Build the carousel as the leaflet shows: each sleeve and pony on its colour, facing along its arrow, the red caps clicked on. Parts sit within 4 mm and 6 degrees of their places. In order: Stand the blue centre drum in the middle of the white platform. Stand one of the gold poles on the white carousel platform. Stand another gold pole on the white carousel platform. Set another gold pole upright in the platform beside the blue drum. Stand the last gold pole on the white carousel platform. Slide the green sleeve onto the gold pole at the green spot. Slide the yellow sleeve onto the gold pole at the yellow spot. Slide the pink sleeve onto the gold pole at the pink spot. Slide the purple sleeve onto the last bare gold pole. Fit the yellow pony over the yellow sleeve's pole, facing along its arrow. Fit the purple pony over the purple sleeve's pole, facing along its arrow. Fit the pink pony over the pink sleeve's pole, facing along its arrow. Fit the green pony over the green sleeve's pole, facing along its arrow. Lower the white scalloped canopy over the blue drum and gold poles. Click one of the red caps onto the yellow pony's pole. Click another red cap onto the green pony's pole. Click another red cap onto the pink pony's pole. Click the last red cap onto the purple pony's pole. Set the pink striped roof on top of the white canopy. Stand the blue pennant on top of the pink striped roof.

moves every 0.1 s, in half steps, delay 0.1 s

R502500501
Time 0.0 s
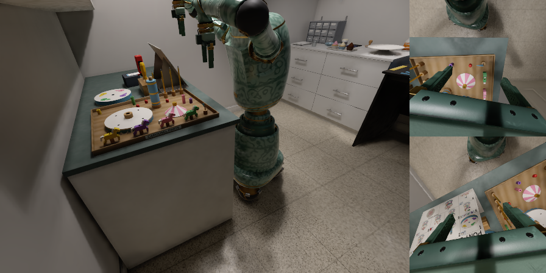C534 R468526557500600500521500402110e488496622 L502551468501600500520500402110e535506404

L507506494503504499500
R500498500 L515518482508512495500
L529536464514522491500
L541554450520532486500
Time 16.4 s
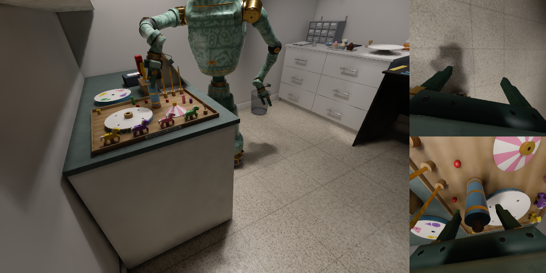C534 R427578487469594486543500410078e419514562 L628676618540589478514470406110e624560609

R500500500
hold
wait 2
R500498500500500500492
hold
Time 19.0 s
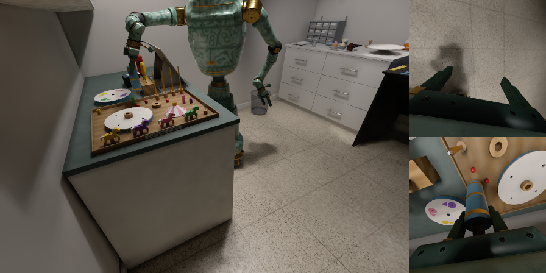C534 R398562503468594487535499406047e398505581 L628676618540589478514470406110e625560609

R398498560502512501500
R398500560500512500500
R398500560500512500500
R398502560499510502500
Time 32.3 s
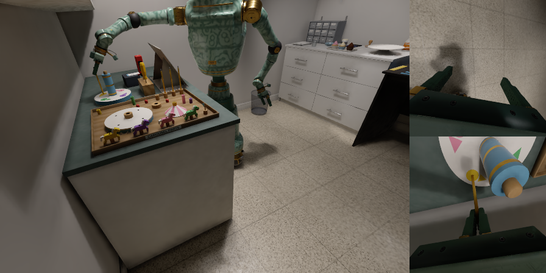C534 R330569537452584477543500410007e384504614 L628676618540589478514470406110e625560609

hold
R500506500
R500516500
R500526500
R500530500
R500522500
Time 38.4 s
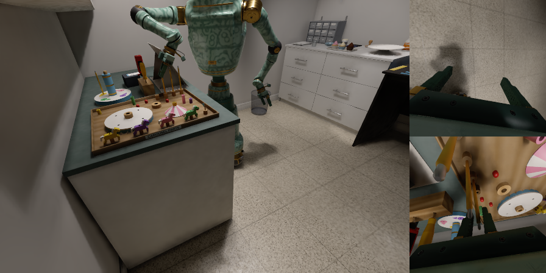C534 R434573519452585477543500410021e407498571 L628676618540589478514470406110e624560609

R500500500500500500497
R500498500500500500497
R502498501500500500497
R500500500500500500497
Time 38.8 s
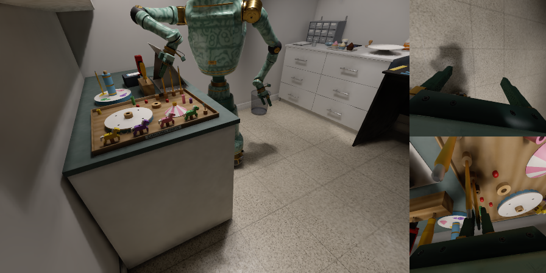C534 R434573519452585477543500410015e407498571 L628676618540589478514470406110e624560609

R500500500500500500497
R499500502500500500497
hold
R500498500500500500497
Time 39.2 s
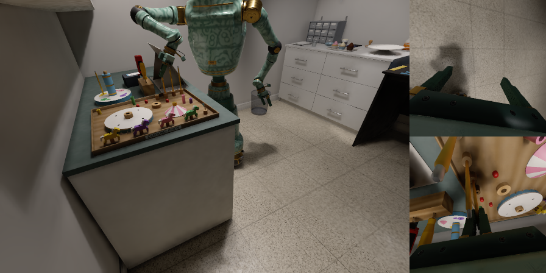C534 R434573519452585477543500410008e407498571 L628676618540589478514470406110e624560609

hold
hold
R500488500
R500470500
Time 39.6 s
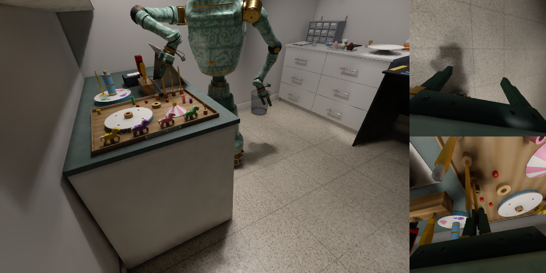C534 R434573519452585477543500410007e407498571 L628676618540589478514470406110e624560609

R500450500
R497440501
R472442500500502500500
R434452497500504500500
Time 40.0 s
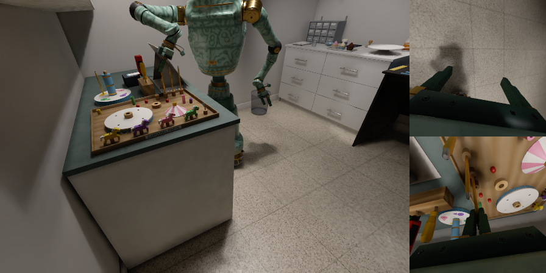C534 R434565519452585477543500410007e406492573 L628676618540589478514470406110e624560609

R399470494500508500500
R384488494500510500500
R377502494500510500500
R377508494499510502500
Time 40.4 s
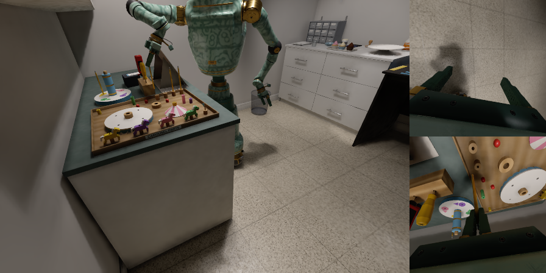C534 R416558518452585480539500408007e399489582 L628676618540589478514470406110e624560609

R377510494499512502500
R377510496499512502500
R379510495500512500500
R377510496500512500500
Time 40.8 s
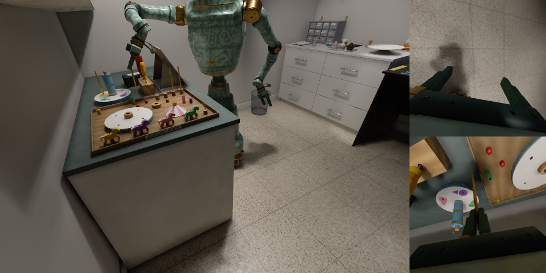C534 R387560516450585484530500405007e393493591 L628676618540589478514470406110e624560609

R377508494499512502500
R377510494499512502500
R380510493499510502500
R384510494497508501500
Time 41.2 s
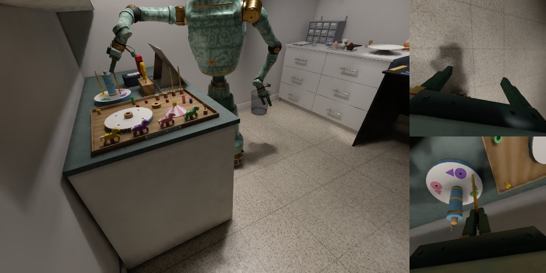C534 R362562514449585489522500402007e393498590 L628676618540589478514470406110e624560609

R398508496497506501500
R424506495
R455502495
R482500497499500502500
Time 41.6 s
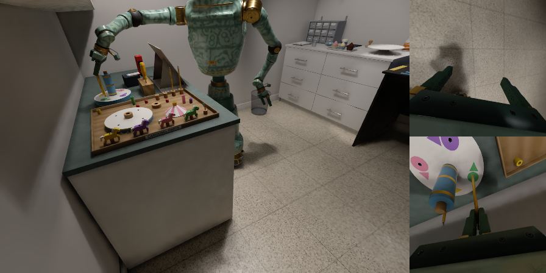C534 R344564513449585490518500402007e395502586 L628676618540589478514470406110e624560609

hold
hold
hold
hold
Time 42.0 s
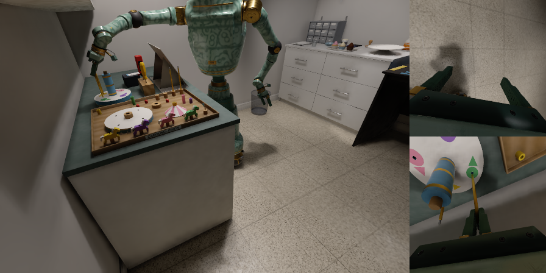C534 R341564513448585490518499402007e395503585 L628676618540589478514470406110e624560609

R501498498
hold
hold
R503500499
hold
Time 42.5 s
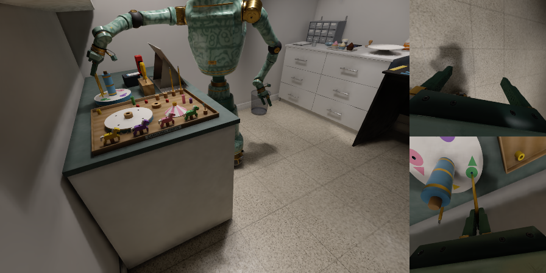C534 R341564513448585490518499402007e396503585 L628676618540589478514470406110e624560609

hold
R499508502
R497516501
R497518501
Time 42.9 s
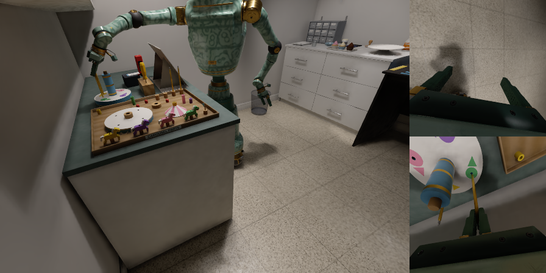C534 R342564513448585490518499402007e396503585 L628676618540589478514470406110e624560609

R500514500
R500512500
R500510500
hold
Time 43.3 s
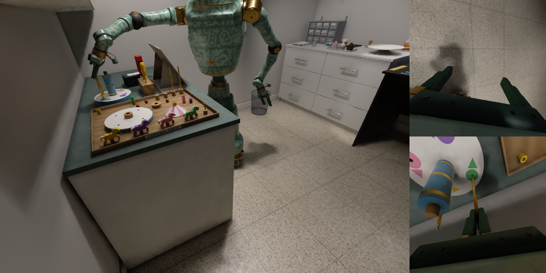C534 R341568513448585490518499402007e396505584 L628676618540589478514470406110e624560609

hold
hold
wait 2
R500506500
R500516500
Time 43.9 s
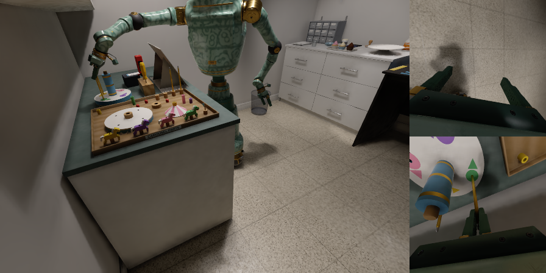C534 R341569513448585490518500402007e396505584 L628676618540589478514470406110e624560609

R502526501
R502530501
R500520500
hold
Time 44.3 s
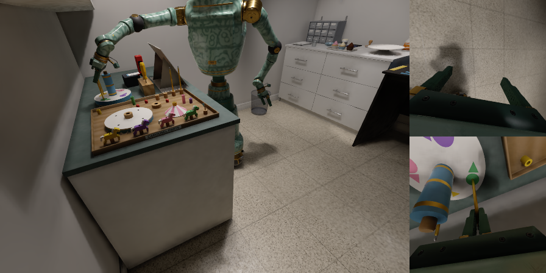C534 R341574513448585490518499402007e397508583 L628676618540589478514470406110e624560609

hold
hold
R500502500500500500517
R500496500
R500478500
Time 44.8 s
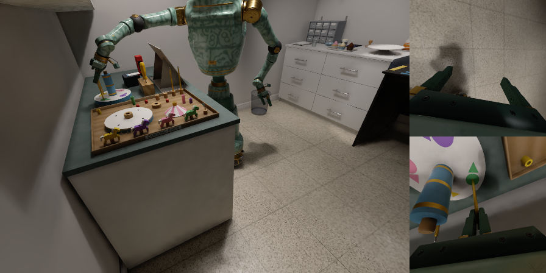C534 R341574513448585490518499402021e397509583 L628676619540589478514470406110e624560609

R502458501
R501446503
R499440502
R504438500
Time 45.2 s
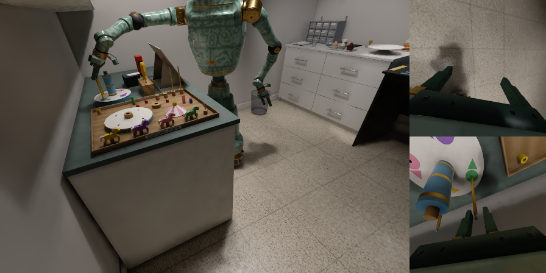C534 R342567513448585490518499402024e396505584 L628676618540589478514470406110e624560609

R519440501501500498500
R553452506500498494500
R589466510503496488500
R612486511504494484500
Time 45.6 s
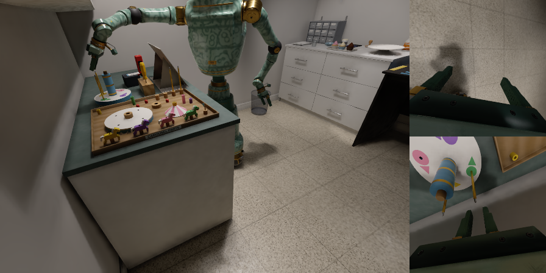C534 R349555513450586489519499402024e393495590 L628676618540589478514470406110e624560609

R622498513505492483500e489486528
R624508513506492481500
R624512513506490479500
R626512514507490477500
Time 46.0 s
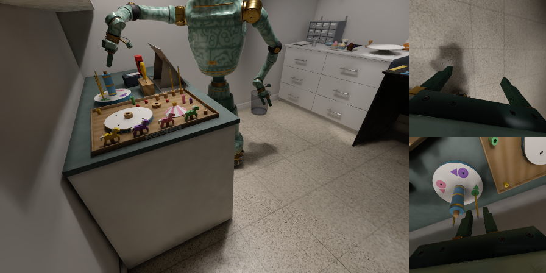C534 R370554516459591489524499403024e392493594 L628676618540589478514470406110e625560609

R626512514507490477500
R626512514508490475500
R626514514508488475500
R626512514510490476500
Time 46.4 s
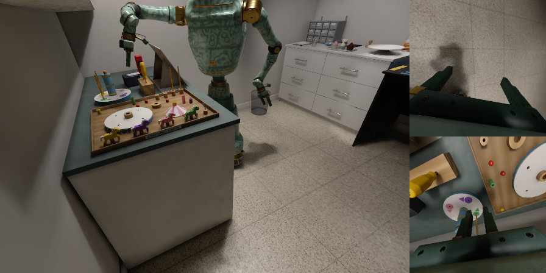C534 R396556519474596491531500405024e392492593 L628676618540589478514470406110e625560609

R626510514509490478500
R628510515508490480500
R625512516507490481500
R620510514507492483500
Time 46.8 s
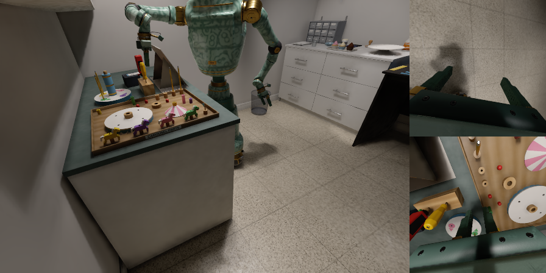C534 R425559523490599496539500408024e395494587 L628676618540589478514470406110e625560609

R615510514506494485500
R592508511504496489500
R564504506503498493500
R533502503
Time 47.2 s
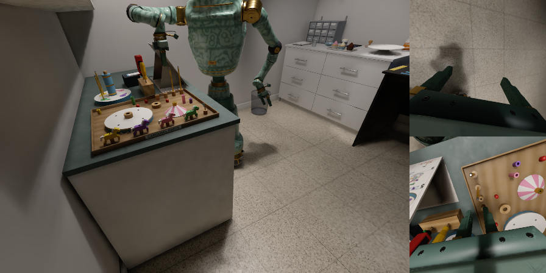C534 R444560525498600500542500409024e399495581 L628676618540589478514470406110e625560609

hold
R502500501
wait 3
R499500502
hold
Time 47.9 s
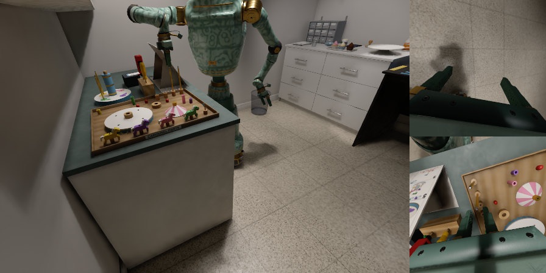C534 R448561525500600500543500410024e400496579 L628676618540589478514470406110e625560609

hold
hold
R501520503500500500506
R502542505
